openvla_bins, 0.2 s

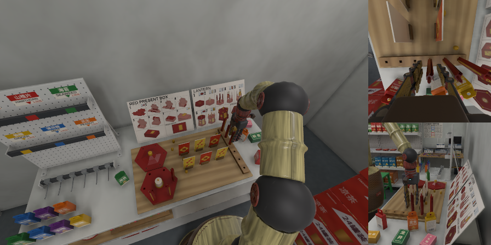R 313 87 1020, 0 66 75, -31 -71 63, 42. Camera 945, 0 -66 -75

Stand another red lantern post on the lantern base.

128 128 128 128 128 128 14
